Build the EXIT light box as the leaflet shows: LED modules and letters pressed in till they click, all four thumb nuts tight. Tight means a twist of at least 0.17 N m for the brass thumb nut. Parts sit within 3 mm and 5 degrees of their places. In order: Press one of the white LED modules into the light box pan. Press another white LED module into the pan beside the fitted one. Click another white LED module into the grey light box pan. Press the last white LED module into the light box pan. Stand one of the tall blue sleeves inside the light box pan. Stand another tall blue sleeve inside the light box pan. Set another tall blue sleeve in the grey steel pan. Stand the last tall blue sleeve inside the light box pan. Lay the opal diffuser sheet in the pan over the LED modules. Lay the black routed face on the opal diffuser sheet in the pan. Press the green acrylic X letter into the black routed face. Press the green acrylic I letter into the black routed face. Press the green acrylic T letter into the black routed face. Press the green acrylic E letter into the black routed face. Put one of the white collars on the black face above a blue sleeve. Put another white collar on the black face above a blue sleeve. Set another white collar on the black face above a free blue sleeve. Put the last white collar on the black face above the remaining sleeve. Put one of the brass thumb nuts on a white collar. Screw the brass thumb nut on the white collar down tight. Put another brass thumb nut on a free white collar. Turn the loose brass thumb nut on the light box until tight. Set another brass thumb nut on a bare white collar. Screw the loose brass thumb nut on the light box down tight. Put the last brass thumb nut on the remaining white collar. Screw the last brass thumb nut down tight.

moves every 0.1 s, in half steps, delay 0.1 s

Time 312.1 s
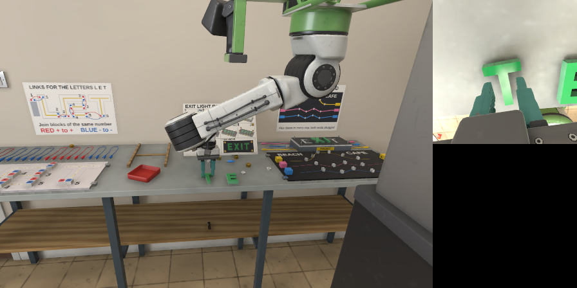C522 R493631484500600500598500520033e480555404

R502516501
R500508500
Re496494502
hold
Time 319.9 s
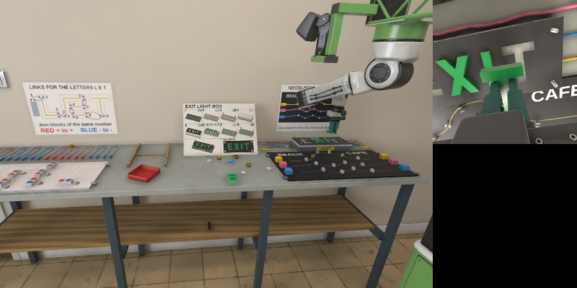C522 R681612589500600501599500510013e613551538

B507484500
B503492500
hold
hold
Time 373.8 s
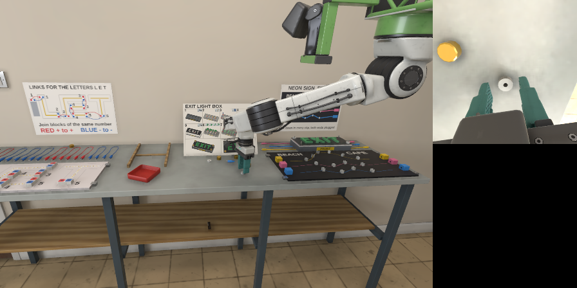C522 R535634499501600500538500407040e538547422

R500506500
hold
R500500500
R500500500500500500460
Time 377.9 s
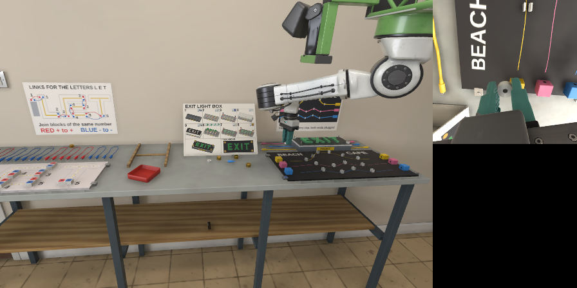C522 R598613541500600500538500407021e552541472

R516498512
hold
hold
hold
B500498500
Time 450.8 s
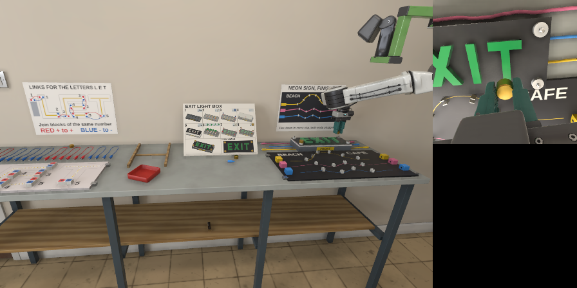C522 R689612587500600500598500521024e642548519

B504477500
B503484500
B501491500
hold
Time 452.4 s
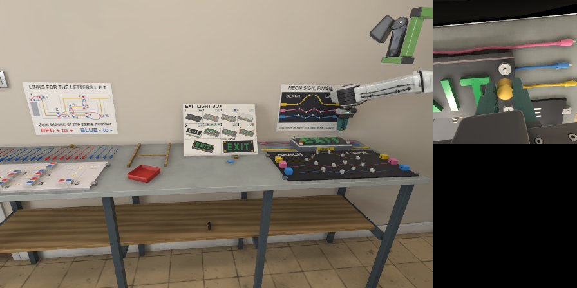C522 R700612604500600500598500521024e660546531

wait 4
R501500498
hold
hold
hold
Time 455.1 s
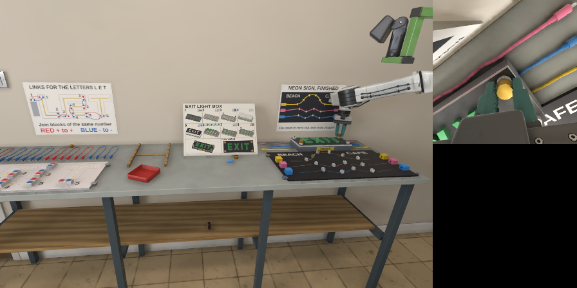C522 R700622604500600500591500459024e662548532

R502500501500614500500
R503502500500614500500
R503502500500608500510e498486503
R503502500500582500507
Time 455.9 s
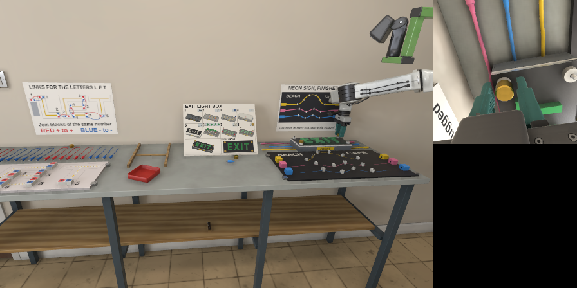C522 R700623605500600500520500402031e662544534

R500500500500386500500e502512497
R501500498500386500500
R500498500500388500500
R500500500500388500500e502514494
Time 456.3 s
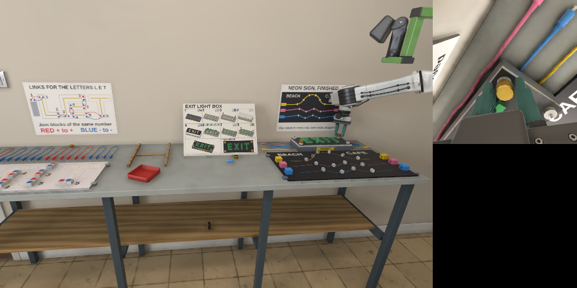C522 R700623604500600500586500449031e662547533

R500500500500386500500
R501498498500386500500
R501498498500388500500e504514495
R500500500500388500500
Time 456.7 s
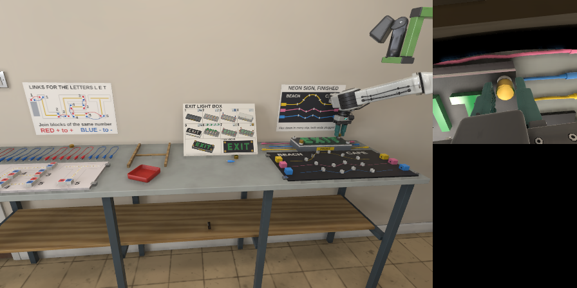C522 R700623604500600500595500530031e663551531

R500500500500386500500
R500500500500386500500e506518495
R500498500500388500500
R500500500500388500500
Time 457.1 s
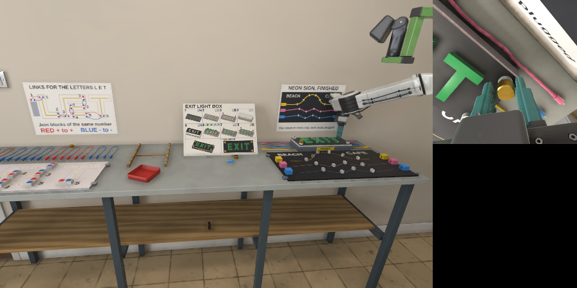C522 R700623605500600500551500586031e664555530

R500500500500386500500e508520496
R500500500500386500500
R500498500500392500489
R501500498500422500500e508514496
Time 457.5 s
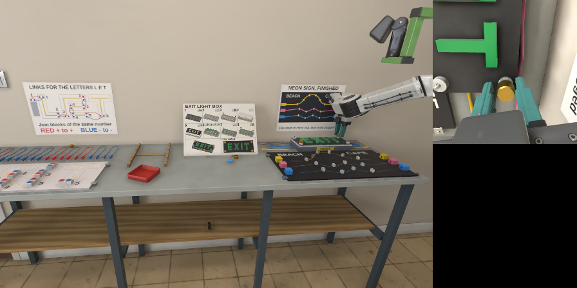C522 R700623605500600500461500592031e666559529

R501500498500462500500
R500500500500526500500
R501500498499582502500
R501500498500610500500e489476509
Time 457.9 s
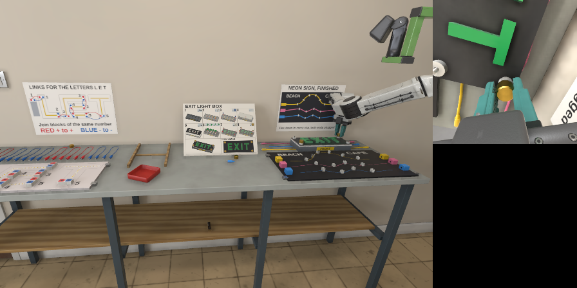C522 R700623605500600500446500584025e667561529

R501500498500614500500
R501500498500614500500
R501500498500614500500e493478507
R501500498500614500500
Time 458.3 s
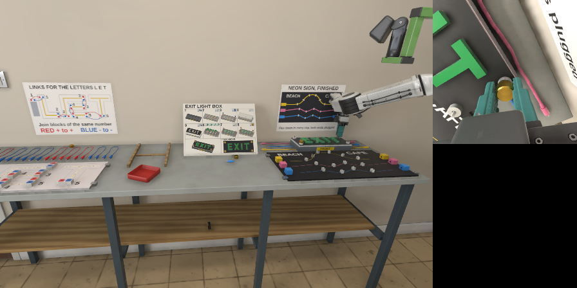C522 R700623605500600500534500594024e665556530

R501500498500614500500
R502500497500612500500e493480507
R502500497500612500500
R501500496499614502500
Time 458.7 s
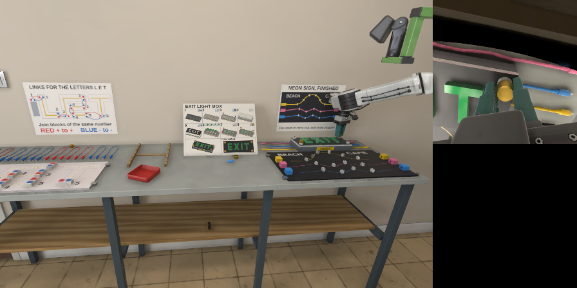C522 R700623605500600501593499538024e663552531

R501500496499614502500e497480508
R500500497500614500500
R500500497500614500500
R500500497499614502500e498484506
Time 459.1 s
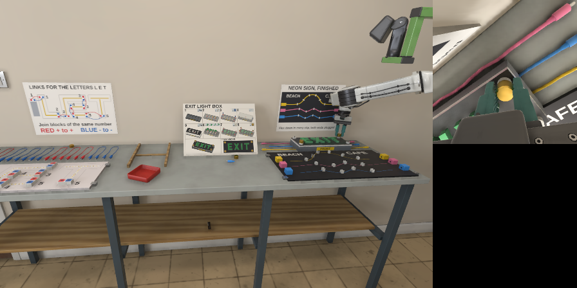C522 R700623605501600501590500456024e662548532

R500500497499614502500
R500500497499614502500e498482506
R500500497500608500510
R500500497500582500507
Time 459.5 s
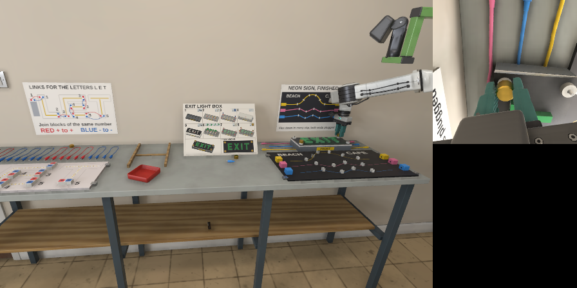C522 R700623605500600500528500404024e662545534

R500500497499544502500
R500500497499480502500e500496503
R500500497500420500500
R498498499500390500500
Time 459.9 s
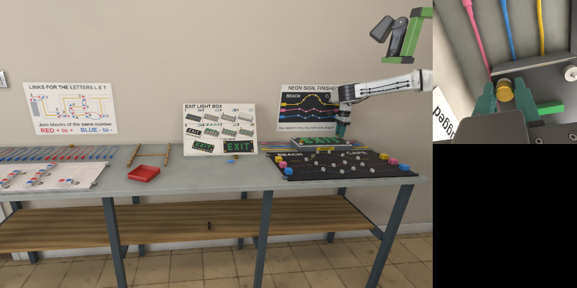C522 R700623604500600500517500401032e662544534

R500498500500386500500e502512497
R500500500500388500500
R500500500500388500500
R500500500500386500500e502514494
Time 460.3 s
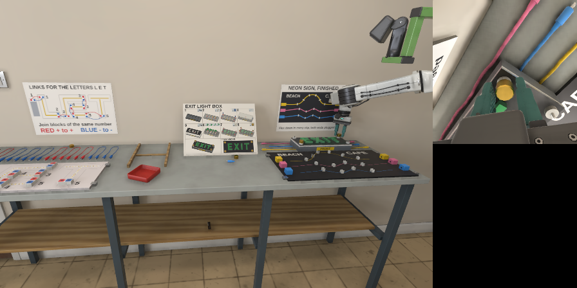C522 R700623605500600500584500446031e662547533

R502498501500386500500
R500498500500386500500
R501500498500388500500e505516496
R500500500500388500500
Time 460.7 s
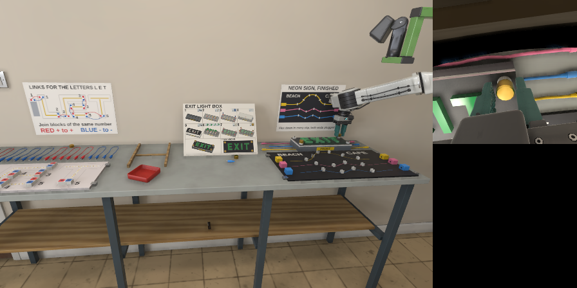C522 R700623604500600500596500527031e663551532

R500498500500386500500e505514496
R500500500500386500500
R500498500500388500500
R501500498500388500500e506520495
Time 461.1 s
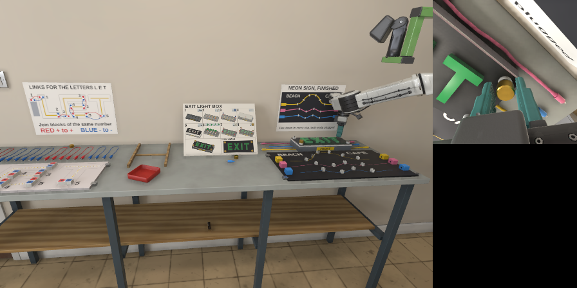C522 R700623605500600500544500590031e664554531

R500500500500386500500
R500500500500386500500
R500500500500392500488e509518494
R500500500500418500500
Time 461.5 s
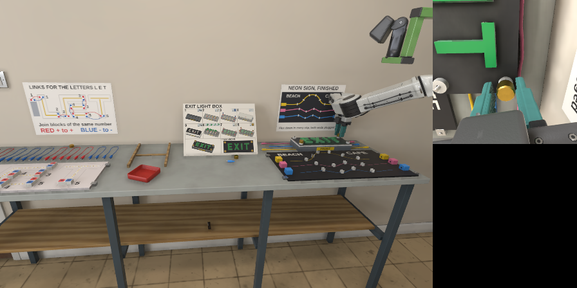C522 R700623605500600500463500593031e666559529

R500498500500448500500
R501500498500476500500
hold
hold
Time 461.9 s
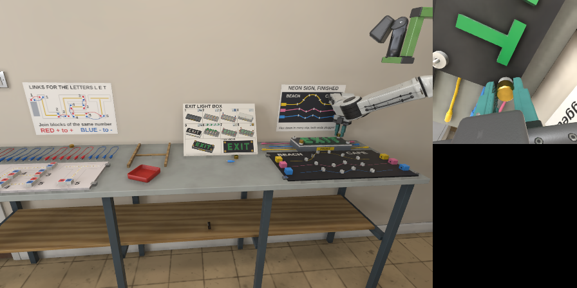C522 R700623605500600500435500576025e667561529

R501500498500500500500
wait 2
R501500498500548500500
R501500498500594500500e490478507
R501500498500612500500
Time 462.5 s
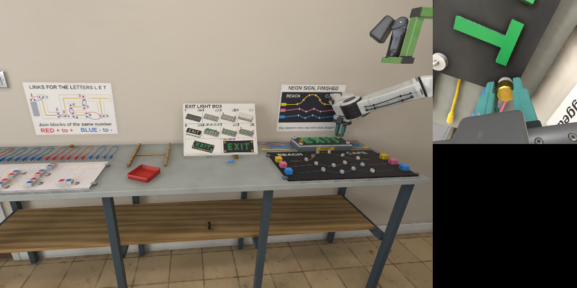C522 R700623605500600500445500583024e667561529

R501500498500614500500
R501500498500614500500e490476507
R501500498500614500500
R501500498500614500500
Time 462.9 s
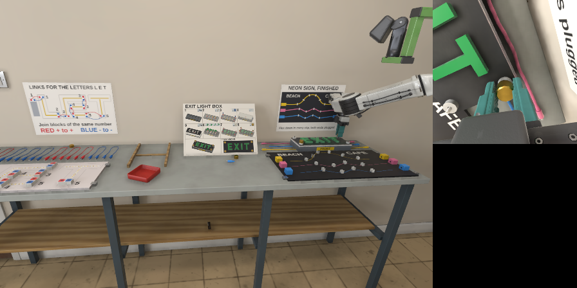C522 R700623605500600500524500597024e665556530

R501500498500614500500e494480505
R501500498500614500500
R501500498500614500500
R502500497500614500500e494480505
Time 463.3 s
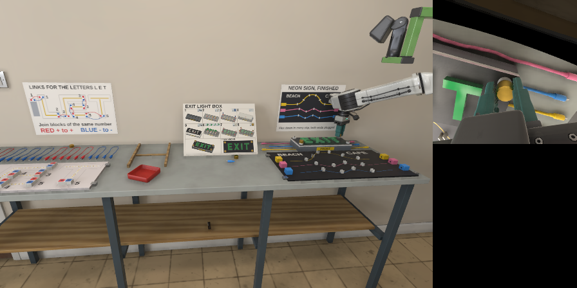C522 R700623605500600500588500547024e663552531

R501500496500614500500
R500500497500612500500
R500500497500612500500e496484505
R500500497500614500500
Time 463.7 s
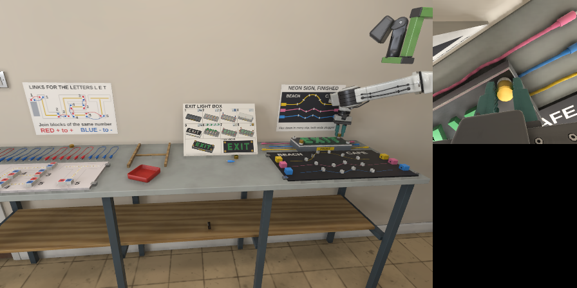C522 R700623605501600500594500466024e663548533

R500500497500614500500
R500500497500614500500e498484506
R500500497500608500510
R500500497500582500507
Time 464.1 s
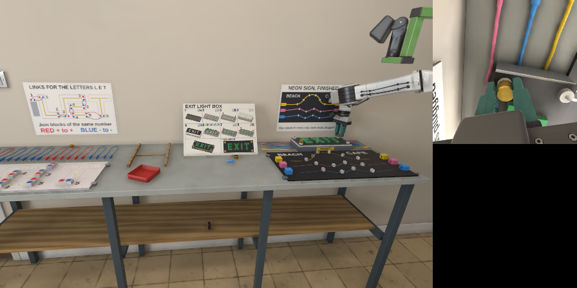C522 R700623605501600500537500407024e662545534

R500500497500544500500
R500500497500478500500
R500500500502420501500e500504497
R500500500502392501500
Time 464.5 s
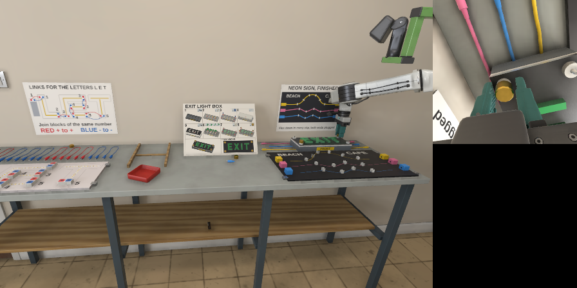C522 R700623604501600500509500400031e662545534

R500498500500386500500
R500498500498386499500e502512497
R500498500500388500500
R500500500500388500500
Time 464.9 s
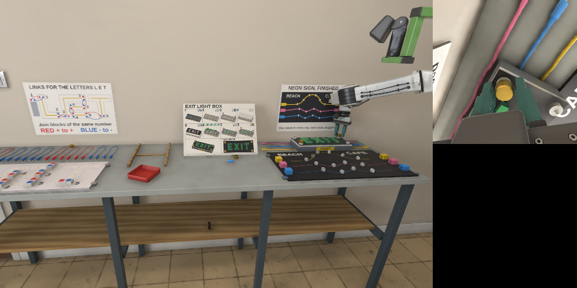C522 R700623604501600500579500438031e662547533

R500500500500386500500e504516495
R500498500500386500500
R500500500500388500500e504512498
R500500500500388500500
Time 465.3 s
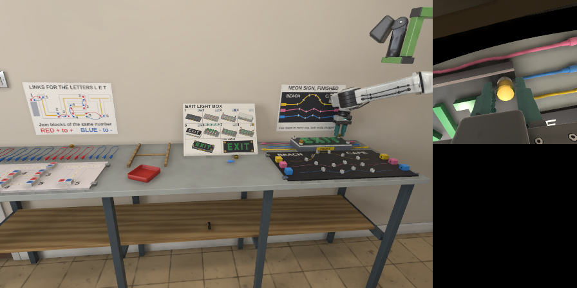C522 R700623605500600501599500517031e663550532

R500498500500386500500
R501498498500386500500e506518495
R500500500500386500500
R500500500500388500500e508518496
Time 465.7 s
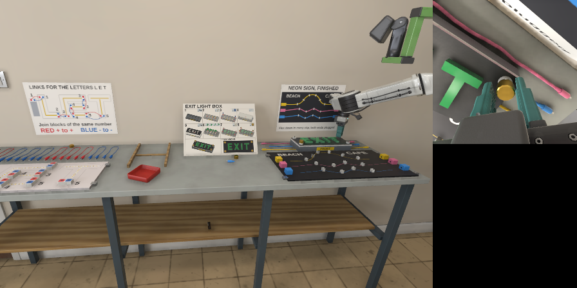C522 R700623604500600500562500579031e664554531

R500500500500388500500
R500498500500386500500e509520494
R501500498500392500488
R501500498500418500500
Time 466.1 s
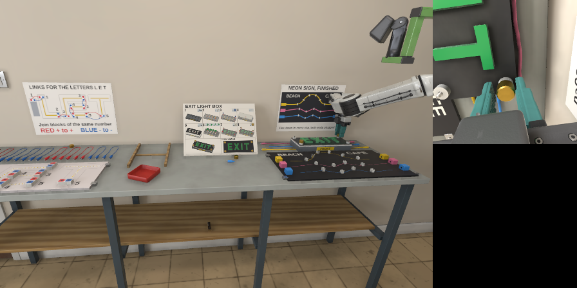C522 R700623605500600500473500596031e666559529

R500500500500456500500
R500500500500522500500e495490504
R501500498500580500500
R501500498500608500500
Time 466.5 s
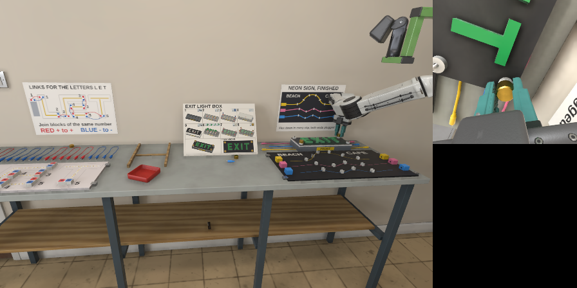C522 R700623605500600500441500580024e667560529

R501500498500614500500e490476507
R501500498500616500500
R501500498500616500500
R501500498500614500500e491476506
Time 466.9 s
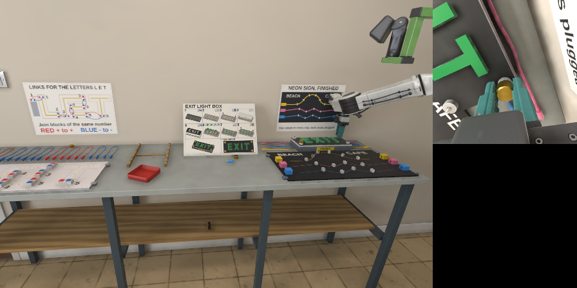C522 R700623605500600500524500597024e665556530

R501500498500614500500
R501500498500614500500
R501500498500614500500e495484504
R501500498500612500500
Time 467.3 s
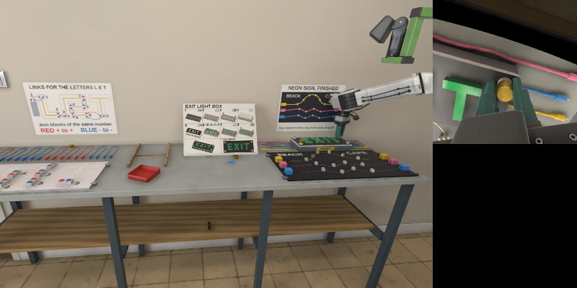C522 R700623605500600500588500547024e663552532

R500500497500614500500e495482504
R500500497500614500500
R500500497500614500500
R500500497500612500500e496484505
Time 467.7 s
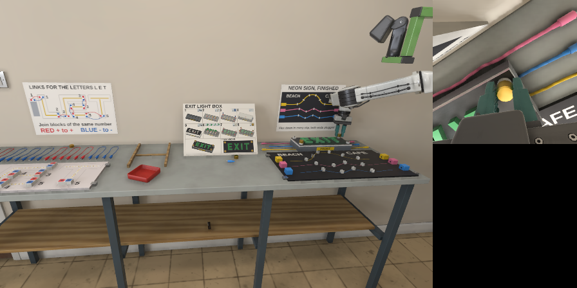C522 R700623605500600500594500465024e663548533

R500500497500612500500
R500500497500614500500
R500500497499608502510e498484506
R500500497499582502507
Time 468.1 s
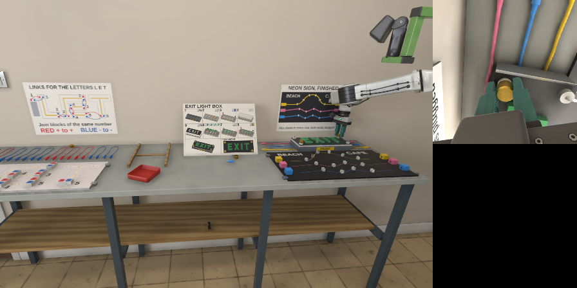C522 R700623605501600500537500407024e662546534

R500500497500552500500
R498500499500526500500
hold
hold
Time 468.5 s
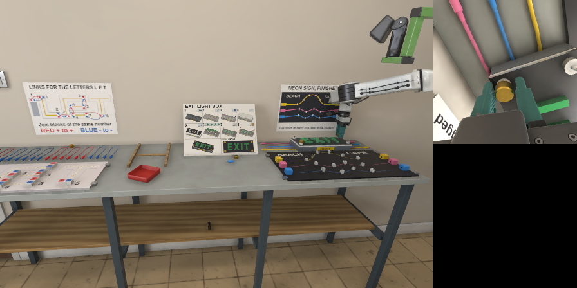C522 R700623604500600500495500400031e662544534

hold
hold
R500498500500452500500
R500498500500406500500e500506497
R500500500500388500500
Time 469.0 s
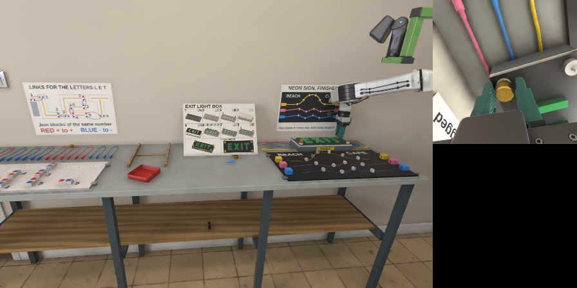C522 R700623605500600499507499400031e662544534

R500500500502388501500
R501500498500388500500e500512493
R500498500500386500500
R502498501500386500500
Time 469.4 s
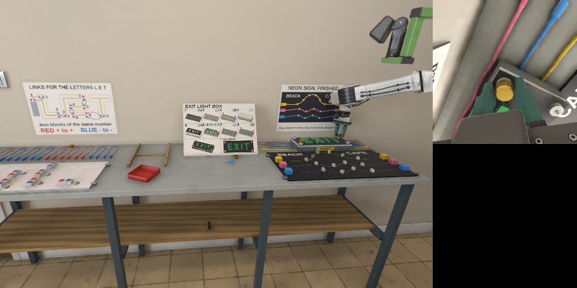C522 R700623604500600500571500430031e662547533

R501500498500388500500e502514494
R500500500500388500500
R500500500500386500500
R503500500500386500500e505516496
